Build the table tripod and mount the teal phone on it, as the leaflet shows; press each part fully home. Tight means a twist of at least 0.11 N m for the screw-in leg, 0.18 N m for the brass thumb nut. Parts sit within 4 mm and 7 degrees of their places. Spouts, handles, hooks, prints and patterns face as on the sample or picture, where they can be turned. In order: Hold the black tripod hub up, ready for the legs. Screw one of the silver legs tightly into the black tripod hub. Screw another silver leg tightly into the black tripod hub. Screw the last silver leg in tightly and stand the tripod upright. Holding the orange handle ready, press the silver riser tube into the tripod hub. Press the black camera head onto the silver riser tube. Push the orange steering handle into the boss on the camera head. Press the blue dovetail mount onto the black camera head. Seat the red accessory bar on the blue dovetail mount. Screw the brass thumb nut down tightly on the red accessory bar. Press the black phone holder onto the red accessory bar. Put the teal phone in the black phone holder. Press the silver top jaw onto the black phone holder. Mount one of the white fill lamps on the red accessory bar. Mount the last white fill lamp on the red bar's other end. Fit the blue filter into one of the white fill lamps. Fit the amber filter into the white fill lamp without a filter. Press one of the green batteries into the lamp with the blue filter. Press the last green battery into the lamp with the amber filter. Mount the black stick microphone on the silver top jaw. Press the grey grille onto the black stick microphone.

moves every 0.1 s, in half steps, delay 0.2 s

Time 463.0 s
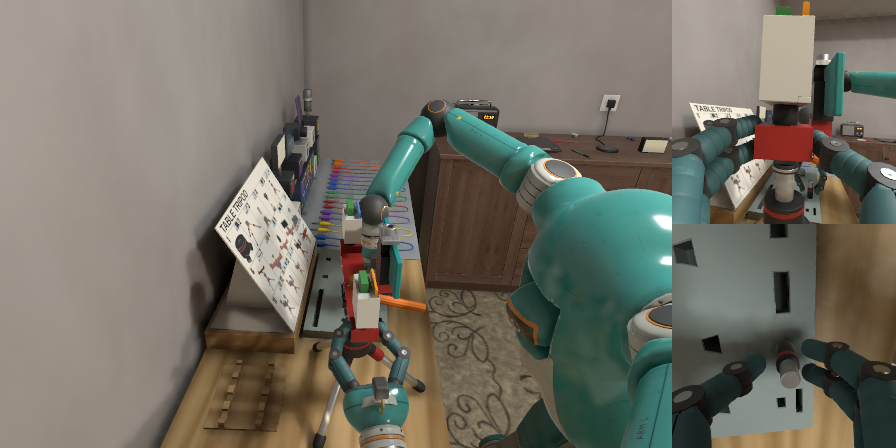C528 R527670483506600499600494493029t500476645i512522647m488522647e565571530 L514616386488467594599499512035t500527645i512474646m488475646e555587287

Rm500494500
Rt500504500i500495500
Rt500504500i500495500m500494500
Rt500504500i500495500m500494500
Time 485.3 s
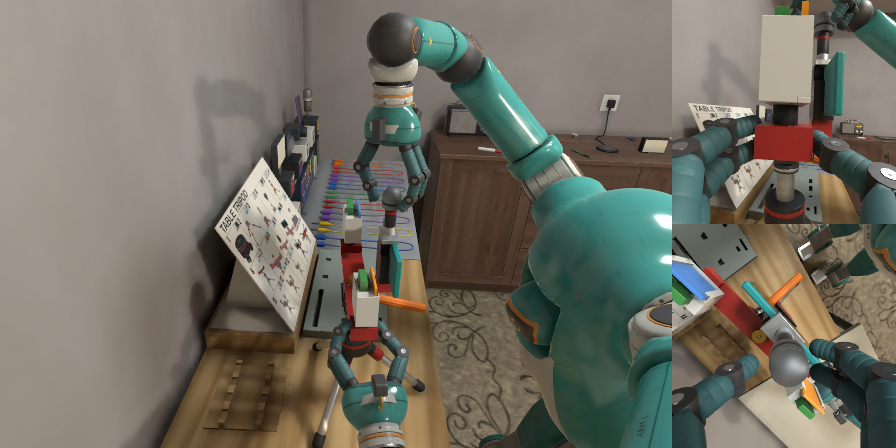C528 R524573418503600495582494443041t500470645i512529646m488529647e560529484 L514616387489467594599500511035t500527645i512474646m488475646e555586287

R507436517
R516428535
R533446564 L499500504
R546474589
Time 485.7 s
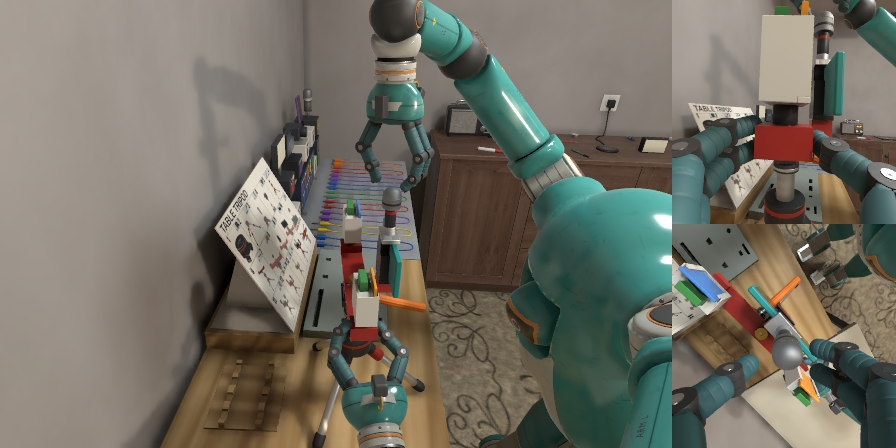C528 R525563420503600495582494443041t500470645i512529646m488529647e562527483 L514616387489467594599500511035t500527645i512474646m488475646e555586287

R550492602
R549500598 L497500505
R543504586502500499500e532524578
R537504571 L499500504
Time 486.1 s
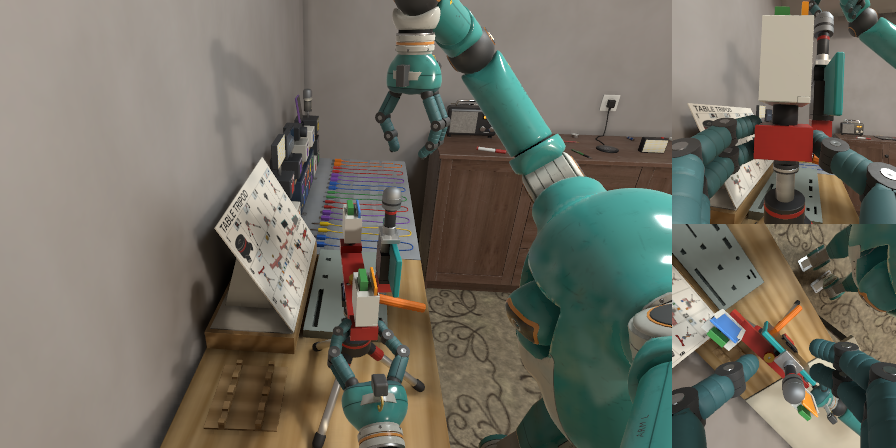C528 R535557439503600494582494443041t500470645i512529646m488529647e570527498 L514616387489467594599500512035t500527645i512474646m488475646e555586287

R525504551
R516502535
R507502517
hold
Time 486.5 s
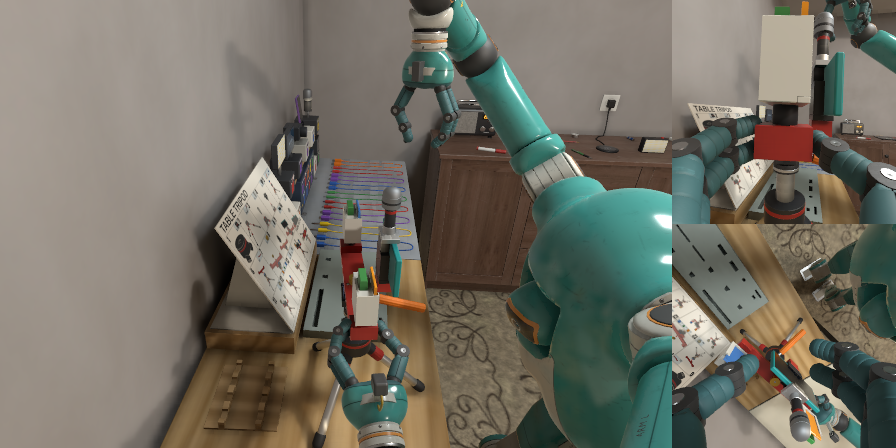C528 R542558452503600495582495443041t500470645i512529646m488529647e577531512 L514616387489467594599500512035t500527645i512474646m488475646e555586287

hold
L500500500500500500500
hold
hold
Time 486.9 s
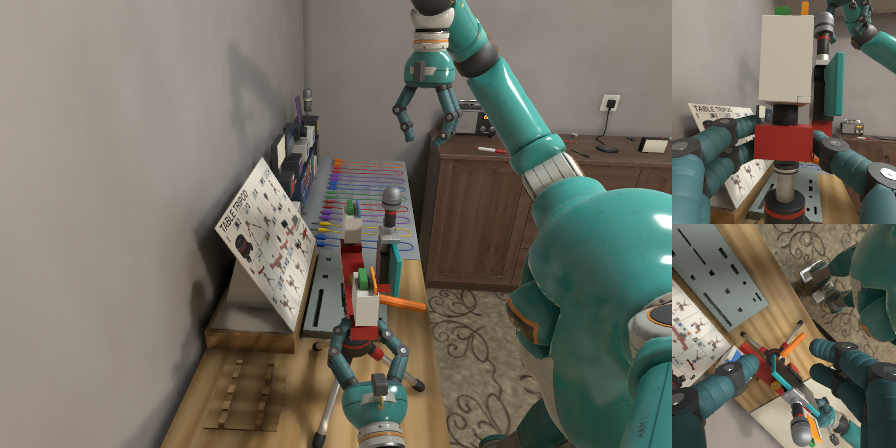C528 R543558453503600495582495443041t500470645i512529646m488529647e577532514 L514616387489467594599500511035t500527645i512474646m488475646e555586287

R500500500
L500500500500500500500
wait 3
Lt500466485i500526490m500527489
Lt500483495i500513497m500514496
Lt500501500i500500501m500500501
Lt500502500i500499500m500499500
Lt500503500i500498500m500498500
Lt500503499i500497499m500497499
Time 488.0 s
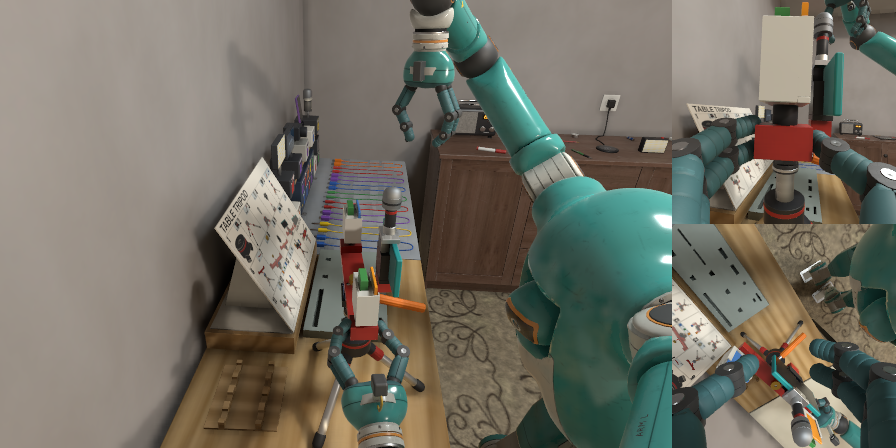C528 R543558454503600495582495443041t500470645i512529646m488529647e577532514 L514616387490467594599500511037t500528645i512473646m488474646e555586287

Lt500508500i500491500m500491500
Lt500510500i500490500m500489500
hold
hold
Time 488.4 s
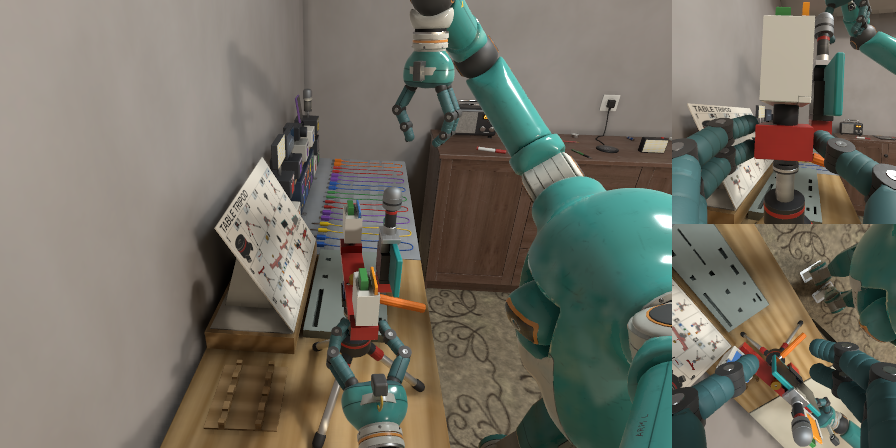C528 R543558454503600495582495443041t500470645i512529646m488529647e577532514 L514616387489467594599500511046t500532645i512470646m488470646e555586287

hold
hold
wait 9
L500502492
L501508481498498499500
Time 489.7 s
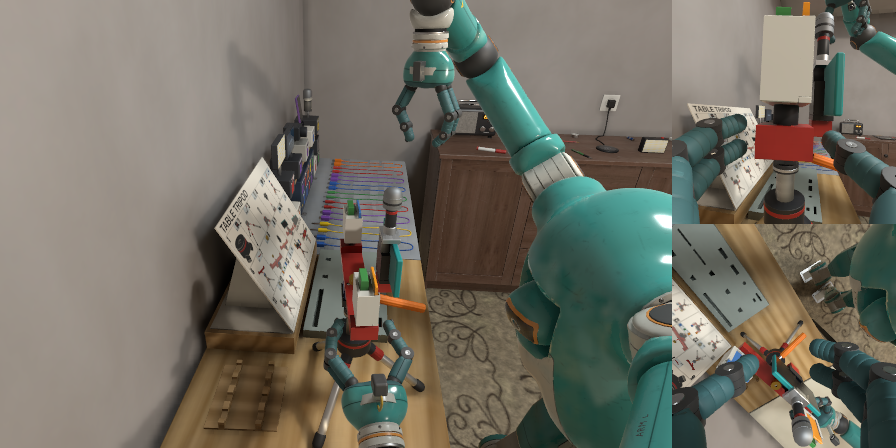C528 R543558454503600495582495443041t500470645i512529646m488529647e577532514 L514616387489467594599500511062t500540645i512462646m488461646e555586287

L504514463
L508516446
L507518436
L508518431
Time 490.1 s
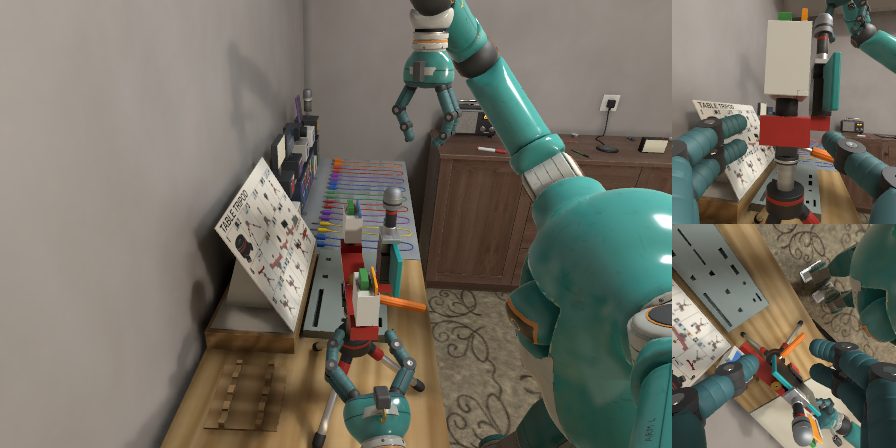C528 R543558454503600495582495443041t500470645i512529646m488529647e577532514 L514618381488469594599499512062t500540645i512462646m488461646e557586285

L507518438
L507516444
L506512455
L503508468
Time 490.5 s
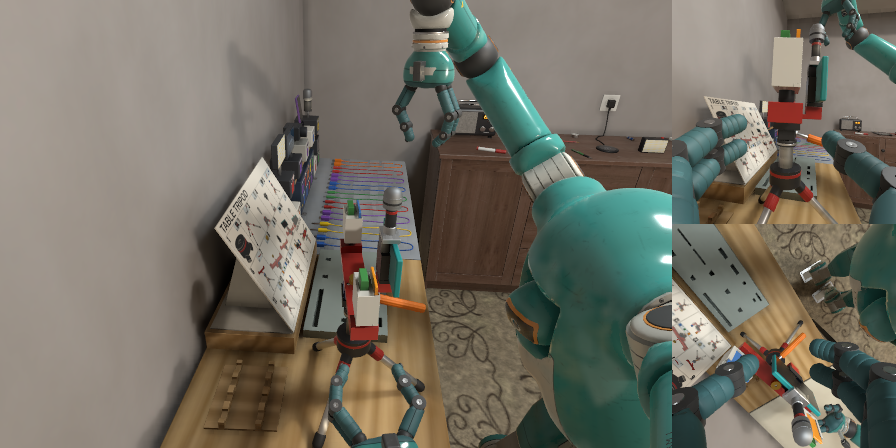C528 R543558454503600495582495443041t500470645i512529646m488529647e577532514 L516622368488468594599499512062t500540645i512462646m488461646e563585281

L501506483
hold
L499500498
hold
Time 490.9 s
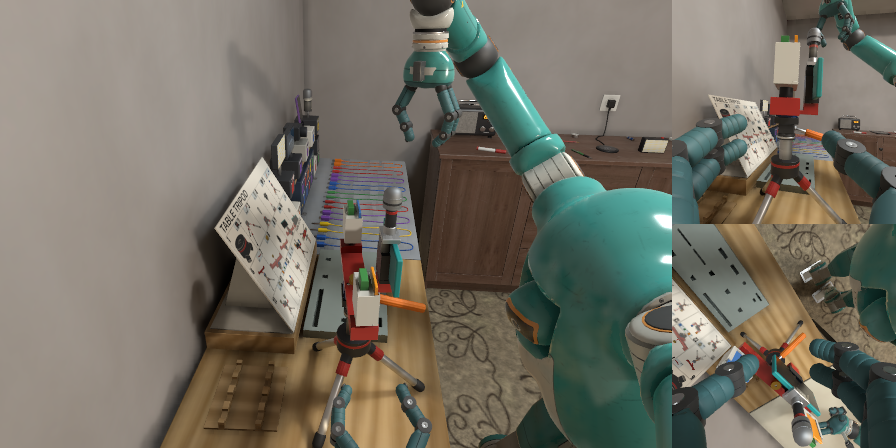C528 R543558454503600495582495443041t500470645i512529646m488529647e577532514 L516624362488468594599499512062t500540645i512462646m488461646e565586280

hold
hold
hold
hold
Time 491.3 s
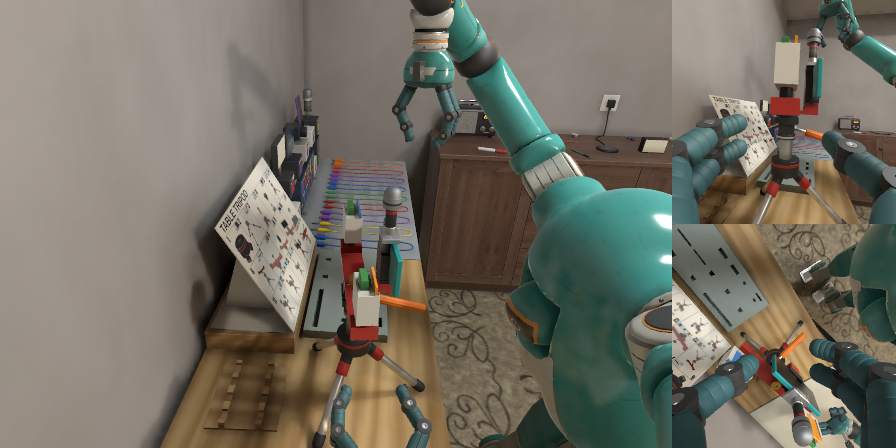C528 R543558454503600495582495443041t500470645i512529646m488529647e577532514 L516623361488468594599499512062t500540645i512462646m488461646e565586280

hold
hold
hold
hold
